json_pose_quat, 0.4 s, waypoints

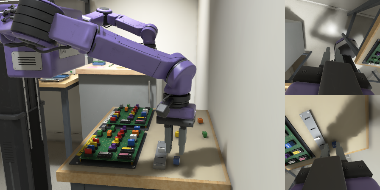R 553 -338 44, 0 0 -100, 98 -17 0, 24. L 402 364 128, 1 0 -100, 0 -100 0, 19. Base. Camera 560 -996 357, -14 96 -24, 99 14 -1
{"right": {"position": [0.553, -0.338, 0.044], "rotation": [0.002, -0.766, -0.643, 0.000], "gripper": 0.024}, "left": {"position": [0.402, 0.364, 0.128], "rotation": [0.001, -1.000, 0.002, -0.003], "gripper": 0.019}, "base": [0.000, 0.000, 0.000]}

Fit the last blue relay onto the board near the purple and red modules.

{"right": {"position": [0.557, -0.346, 0.043], "rotation": [-0.002, -0.754, -0.656, 0.000]}, "left": {"position": [0.402, 0.365, 0.127]}}
